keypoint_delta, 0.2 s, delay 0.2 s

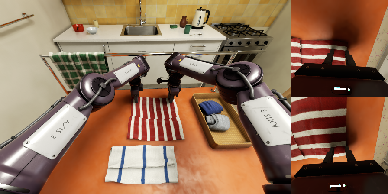R 163 549 510, -1 100 0, 0 0 100, 36. L -60 548 515, 0 100 0, 0 0 100, 36. Base. Head 0 46. Camera 1412, 0 72 69, 100 0 0

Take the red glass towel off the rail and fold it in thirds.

R500505501 L500505501 B500500500
